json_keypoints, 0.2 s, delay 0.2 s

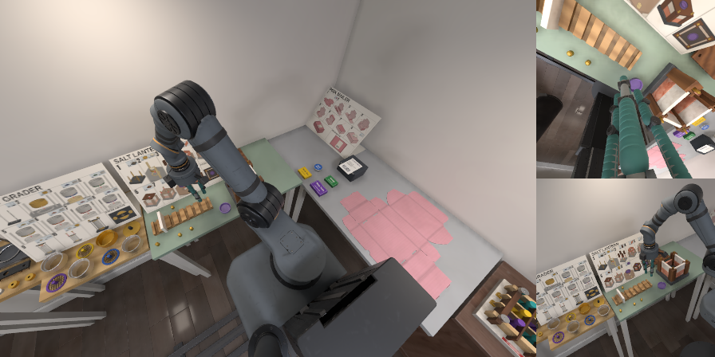R 505 177 167, -1 -1 -100, 97 -25 -1, 33. Base. Camera 3 130 839, 50 -31 -81, -52 -85 0
{"arm": {"points": [506.1, 178.0, 286.6, 479.5, 183.7, 166.8, 530.7, 170.6, 166.4]}, "base": [0.0, 0.0, 0.000]}

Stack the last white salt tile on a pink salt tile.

{"arm": {"points": [528.8, 290.1, 257.0, 503.6, 284.4, 136.9, 555.1, 295.8, 137.1]}}
